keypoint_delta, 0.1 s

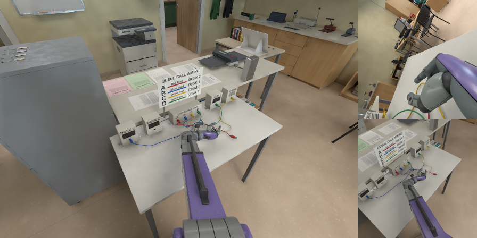R 246 737 764, 52 -5 85, 82 28 -49, 9, tips 15 28 122, 15 67 123, 6 36 87, -8 32 78, -18 32 70. Base. Camera 829, 0 66 75, 100 0 0

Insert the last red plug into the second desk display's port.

R500495507530516485531520471t500500500i500500500m500500500r500500500l500500500 B500500500
